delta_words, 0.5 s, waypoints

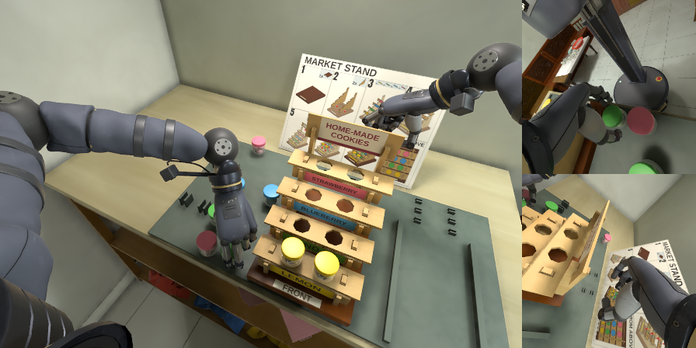R 285 374 463, 0 100 0, -80 0 60, 26, tips 16 19 107, 16 75 108, 6 43 74, -10 40 66, -21 39 60. L -66 512 273, 0 100 -1, -27 1 96, 58, tips 15 -10 124, 24 -83 126, 6 -83 126, -10 -40 66, -21 -39 59. Base. Head 22 46. Camera 1373, 0 72 69, 100 0 0

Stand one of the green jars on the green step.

R left 1 tipaway 0 open 1t500500500i500500500m500500500r500500500l500500500 L down 2 away 2 tipaway 1 cw 1 tipright 1 close 14t500493500i500508500m500508500r500500500l500500500 B500500500
